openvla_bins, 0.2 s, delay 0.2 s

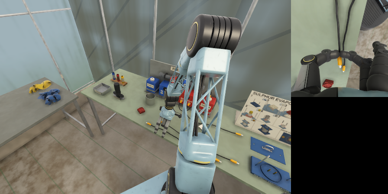R 156 211 970, -3 79 61, -53 50 -68, 0, tips 0 -12 158, 30 105 171, 0 10 160, -30 105 171. Base. Head -23 41. Camera 1704, 0 -76 -65

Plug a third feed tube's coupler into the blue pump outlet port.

128 124 126 128 128 128 0 128 129 128 128 126 129 128 126 127 128 127 129 128 128 128 128 128
